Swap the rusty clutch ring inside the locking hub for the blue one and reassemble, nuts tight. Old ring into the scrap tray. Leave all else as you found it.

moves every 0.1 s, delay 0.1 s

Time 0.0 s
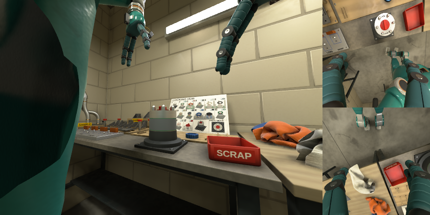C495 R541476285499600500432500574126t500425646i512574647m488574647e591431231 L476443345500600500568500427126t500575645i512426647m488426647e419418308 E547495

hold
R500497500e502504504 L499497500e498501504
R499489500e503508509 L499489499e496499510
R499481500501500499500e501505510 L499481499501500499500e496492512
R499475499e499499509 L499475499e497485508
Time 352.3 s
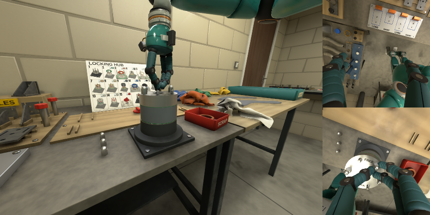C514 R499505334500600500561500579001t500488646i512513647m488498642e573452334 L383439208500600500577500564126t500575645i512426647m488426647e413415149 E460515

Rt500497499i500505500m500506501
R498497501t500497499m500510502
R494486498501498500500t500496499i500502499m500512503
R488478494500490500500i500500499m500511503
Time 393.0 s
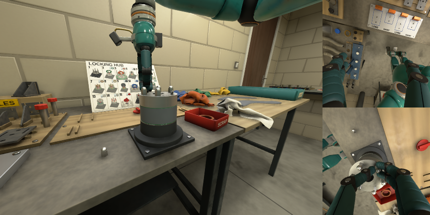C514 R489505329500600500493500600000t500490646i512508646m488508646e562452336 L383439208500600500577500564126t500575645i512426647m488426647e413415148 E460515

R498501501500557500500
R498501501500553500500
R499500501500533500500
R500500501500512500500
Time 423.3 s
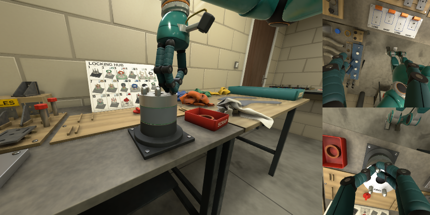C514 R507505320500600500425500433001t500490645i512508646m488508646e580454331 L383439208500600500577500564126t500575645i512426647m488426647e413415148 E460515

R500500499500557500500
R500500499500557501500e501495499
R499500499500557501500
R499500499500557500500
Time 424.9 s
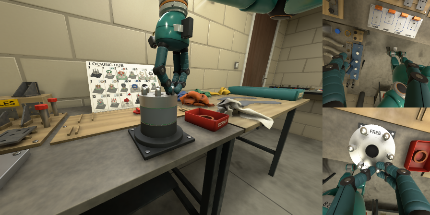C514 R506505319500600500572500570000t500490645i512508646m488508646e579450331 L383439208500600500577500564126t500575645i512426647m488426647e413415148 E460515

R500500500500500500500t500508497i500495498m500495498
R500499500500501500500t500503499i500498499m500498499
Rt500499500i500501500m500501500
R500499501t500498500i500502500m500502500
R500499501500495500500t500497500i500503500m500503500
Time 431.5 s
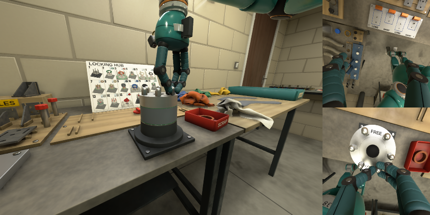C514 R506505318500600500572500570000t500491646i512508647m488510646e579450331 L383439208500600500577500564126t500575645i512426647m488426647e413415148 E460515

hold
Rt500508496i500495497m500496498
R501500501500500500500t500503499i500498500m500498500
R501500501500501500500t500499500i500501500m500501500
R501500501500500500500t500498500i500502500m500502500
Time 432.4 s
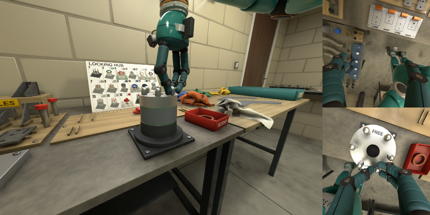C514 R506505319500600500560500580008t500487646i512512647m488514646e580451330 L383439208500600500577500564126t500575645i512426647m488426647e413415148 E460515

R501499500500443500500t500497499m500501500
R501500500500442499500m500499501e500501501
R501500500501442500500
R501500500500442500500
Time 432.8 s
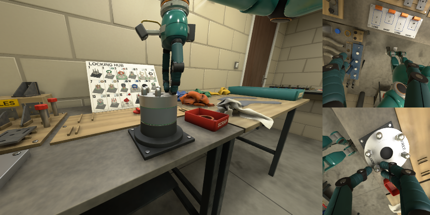C514 R507505319500600500480500598018t500482645i512516647m488517646e580452331 L383440208500600500577500564126t500575645i512426647m488426647e413415148 E460515

R501501501500442499500
R500500501500443500500
R500500501500443500500e501500501
R500500501500442500500
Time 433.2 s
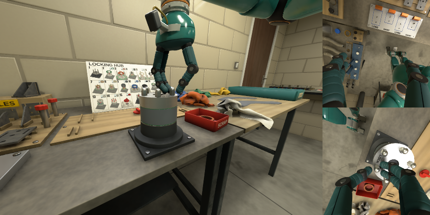C514 R507505319500600500412500547017t500482645i512516647m488517647e580454331 L383440208500600500577500564126t500575645i512426647m488426647e413415148 E460515

R500500501500442500500
R500499501500443500500
R500500501500442500500
R500500501500442500500e499500500
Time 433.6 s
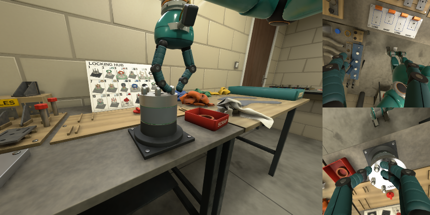C514 R507504319500600500407500463017t500482645i512516647m488517647e580454331 L383439208500600500577500564126t500575645i512426647m488426647e413415148 E460515

R499500501500443500500
R499500500501443500500
R499501500501442500500
R499500500500442500500
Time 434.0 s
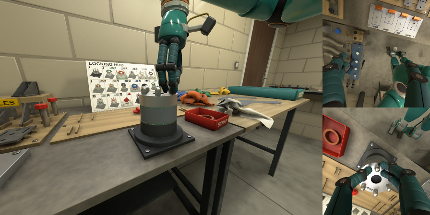C514 R507504320500600500468500405017t500482645i512516647m488517647e580455332 L383439208500600500577500564126t500575645i512426647m488426647e413415148 E460515

R499500500500442499500
R499500500500443499500e497501501
R499501500500443500500
R499501499500442500500
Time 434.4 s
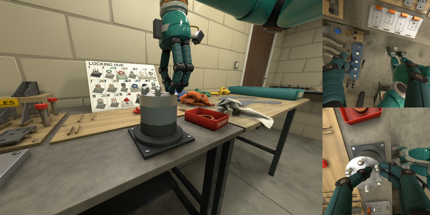C514 R506505320500600500553500415017t500482645i512516647m488517647e578457332 L383439208500600500577500564126t500575645i512426647m488426647e413415148 E460515

R499502499500446500500t500504500i500496500m500495500
R499500500500467500500t500505500i500495500m500494500
R500500500500488500500i500495500
Rt500505500i500495500m500494500
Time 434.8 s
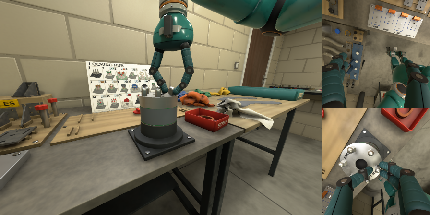C514 R506505319500600500596500471012t500485645i512514647m488514647e578460333 L383440208500600500577500564126t500575645i512426647m488426647e413415148 E460515

Rt500505500i500495500m500494500
Rt500505500i500495500m500494500
Rt500499500i500494500m500499499
Rt500503499i500497499m500496498
Rt500507497i500495498m500493497
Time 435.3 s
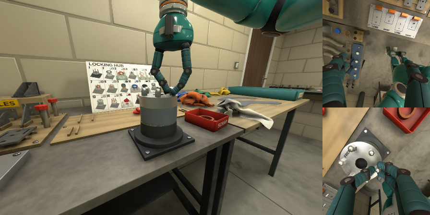C514 R506505319500600500596500473004t500488646i512508648m488510648e578460333 L383440208500600500577500564126t500575645i512426647m488426647e413415148 E460515

Rt500510495i500494496m500491496
R500500500500504500500t500508496i500496497m500493497
R500500501500524500500t500508497i500495498m500492497
R500500501500546500500
R501500501500556500500i500495498
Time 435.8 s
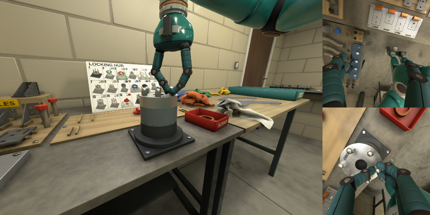C514 R506506319500600500591500458001t500490645i512508646m488509647e578460333 L383440208500600500577500564126t500575645i512426647m488426647e413415148 E460515

R501500501500558500500e503492498
R501500500500557500500t500509496i500493497m500491496
R501500500500557500500t500510496m500490496
R501500500500558500500
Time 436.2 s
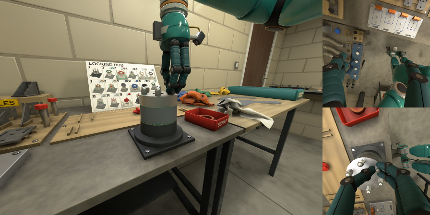C514 R506505320500600500528500404001t500490645i512508647m488508647e579456332 L383439208500600500577500564126t500575645i512426647m488426647e413415148 E460515

R501500500500558500500
R501500499500557500500
R501500499500557500500
R500500499500558500500t500507497i500495498m500493498e502495499
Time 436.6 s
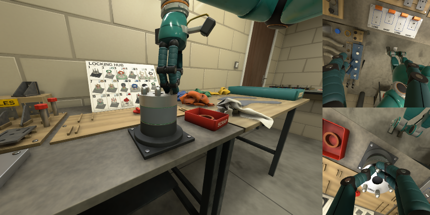C514 R507505320500600500444500417001t500490645i512508646m488508647e579455332 L383439208500600500577500564126t500575645i512426647m488426647e413415148 E460515

R500500499500558500500t500508496m500492497
R500500499500557501500t500509496i500494498
R500500499500557501500t500511495i500493497m500491496
R499500499500558500500
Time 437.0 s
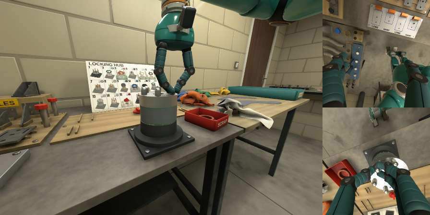C514 R507505319500600500401500489001t500490645i512508647m488508647e580454331 L383439208500600500577500564126t500575645i512426647m488426647e413415148 E460515

R499500499500558500500t500510496m500492497e499495500
R499500499500558500500t500511495m500491496
R499500499500558500500
R498500500500558500500
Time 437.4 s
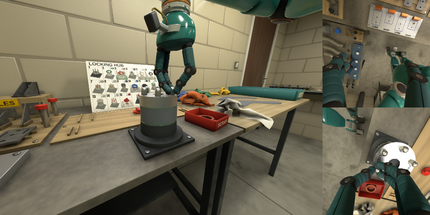C514 R507505318500600500428500569001t500490645i512507646m488508647e580453331 L383439208500600500577500564126t500575645i512426647m488426647e413415148 E460515

R498500500500557500500
R498500500500557501500
R498500500500558501500e500495499
R499500501500558500500
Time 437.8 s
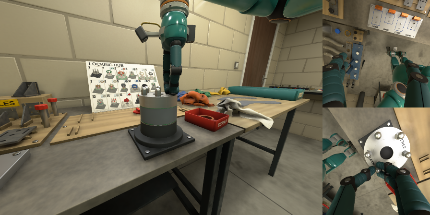C514 R506505318500600500506500600000t500490645i512507646m488508647e579452331 L383439208500600500577500564126t500575645i512426647m488426647e413415148 E460515

R499500501500554500500
R499500501500534500500
hold
hold
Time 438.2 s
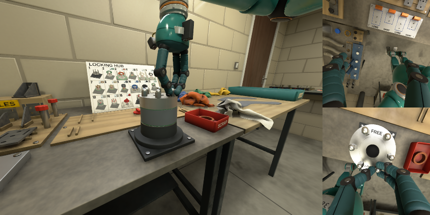C514 R506506318500600500571500570000t500490645i512507646m488508647e579452331 L383440208500600500577500564126t500575645i512426647m488426647e413415148 E460515

hold
R500499500500501500500t500505498i500497499m500496499
R500499500500502500500t500499500i500499500m500499500
R500499501500500500500t500498500i500501500m500501500
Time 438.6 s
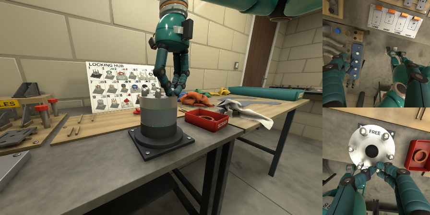C514 R506506318500600500573500569001t500490645i512508647m488508647e579452331 L383440208500600500577500564126t500575645i512426647m488426647e413415148 E460515

R501500501500495500500t500497500i500503500m500503500
R501499500500475500500t500497499i500504499m500504499
R501498499500454500500t500493499i500509499m500510499
R501499499500444500500t500493500i500508500m500510499e500500500
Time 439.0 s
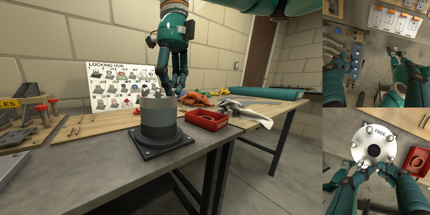C514 R506506319500600500553500585008t500486645i512511646m488511647e579452331 L383440208500600500577500564126t500575645i512426647m488426647e413415148 E460515

R501500500500442500500t500496500m500507499
R501500500500442500500m500502500
R501500501500443500500
R501500501500443499500
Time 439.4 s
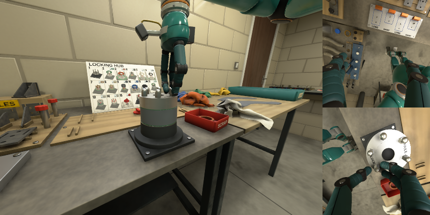C514 R507506318500600500469500595020t500481645i512517646m488519646e580453331 L383440208500600500577500564126t500575645i512426647m488426647e413415148 E460515

R501500501500443499500m500499500e499500501
R500500500500442500500
R500499500500442500500
R500499501500443500500
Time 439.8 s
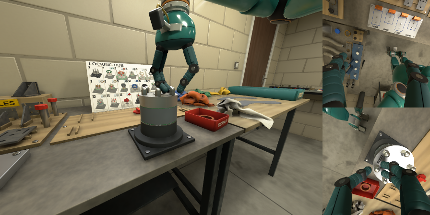C514 R507505319500600500407500537020t500481645i512518646m488518646e580453331 L383439208500600500577500564126t500575645i512426647m488426647e413415148 E460515

R500501502500443500500
R500501501500443500500
R500500501500443500500e499500500
R499500501500442500500
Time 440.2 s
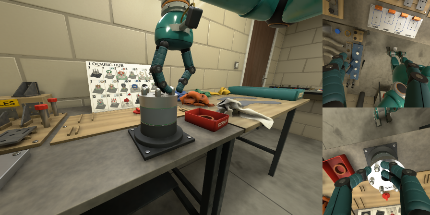C514 R507505319500600500411500454020t500481645i512518646m488518646e580455331 L383439208500600500577500564126t500575645i512426647m488426647e413415148 E460515

R499499500500442500500
R500500500500443500500
R499500500501443500500
R498501499501442500500e497504502
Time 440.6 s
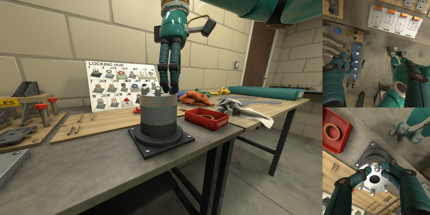C514 R507504320500600500478500402020t500481645i512518646m488518646e580456332 L383439208500600500577500564126t500575645i512426647m488426647e413415148 E460515

R497501498500442499500
R498501497500443499500
R499501496500447500500t500503500i500496500m500496500e498503501
R500501497500466500500t500504500
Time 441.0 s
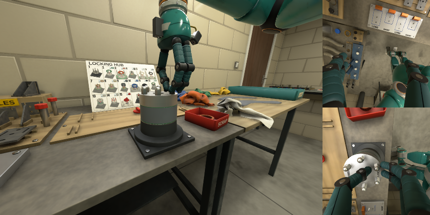C514 R506505319500600500560500420020t500481645i512518646m488518646e578458333 L383439208500600500577500564126t500575645i512426647m488426647e413415148 E460515

Rt500504500i500495500m500495500
Rt500504500i500495500m500495500
Rt500504500i500495500m500495500
R500500500t500504500i500495500m500495500
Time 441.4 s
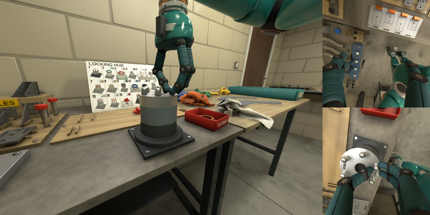C514 R506505318500600500575500434010t500486645i512512647m488513646e577459333 L383439208500600500577500564126t500575645i512426647m488426647e413415148 E460515

Rt500499500i500500499m500495500
Ri500500499m500495500
Rm500495500
Rt500506499i500495499m500498499
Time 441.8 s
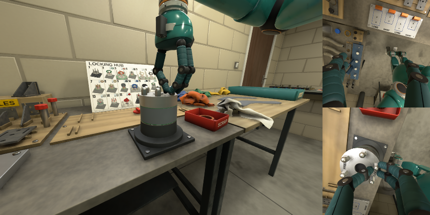C514 R506505318500600500575500433007t500485645i512512646m488507647e577458333 L383439208500600500577500564126t500575645i512426647m488426647e413415148 E460515

Rt500513495i500489496m500494496
Rt500513495m500494496
R500500500500504500500t500511495
R500500500500524500500i500489496
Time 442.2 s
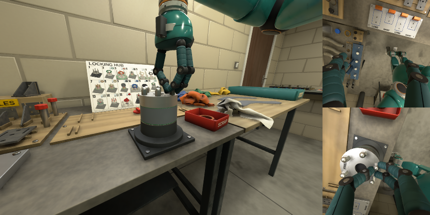C514 R505505318500600500574500433000t500489645i512511646m488501643e577458333 L383439208500600500577500564126t500575645i512426647m488426647e413415148 E460515

R499500501500545500500m500499500
R499500502500555500500t500512494i500488495m500498499
R500500502500557501500t500514493i500486494m500496498
R500499502500557501500t500515493i500485494e502494498
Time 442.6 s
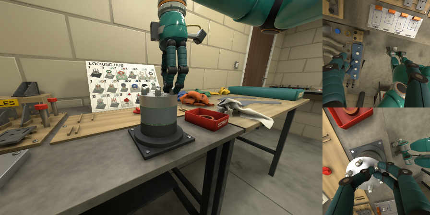C514 R505505319500600500516500401000t500489645i512511646m488500643e577458333 L383439208500600500577500564126t500575645i512426647m488426647e413415148 E460515

R500499501500557500500t500517492i500483493m500495498
R501500501500557500500t500518491i500482492m500494497
R501500501500557500500
R501499501500557500500e502493498
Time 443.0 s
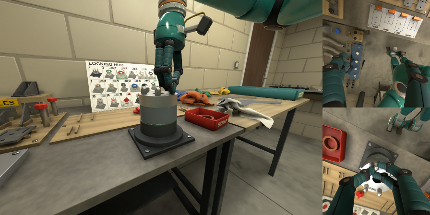C515 R505505320500600500436500423000t500489645i512511646m488497642e578456332 L383439208500600500577500564126t500575645i512426647m488426647e413415148 E460515

R501499501500557501500m500496498
R501500500500557501500
R502500500500557500500
R501499500500558500500
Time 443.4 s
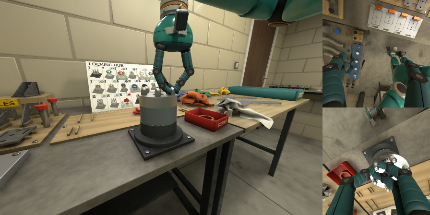C514 R506506320500600500400500499000t500489645i512511646m488497642e579454331 L383439208500600500577500564126t500575645i512426647m488426647e413415148 E460515

R501499499500558500500
R501499499500557501500
R501500499500555501500
R500499499500547500500e501495499
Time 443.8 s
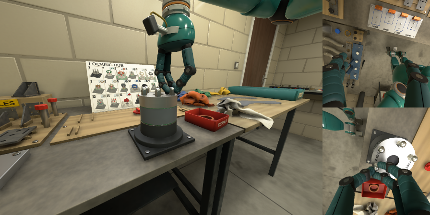C514 R508506320500600500434500575000t500489645i512511646m488497642e581453331 L383439208500600500577500564126t500575645i512426647m488426647e413415148 E460515

R500499500500539500500
R500500500501535500500
R500500500501533500500
R499499500500533500500
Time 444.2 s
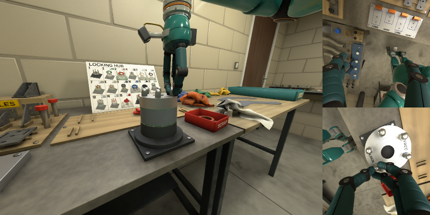C514 R508506319500600500488500599000t500489645i512511646m488497642e581453330 L383440208500600500577500564126t500575645i512426647m488426647e413415148 E460515

R499499500500534500500
R499499500500534500500
R500499500500531501500
R500499501500519501500
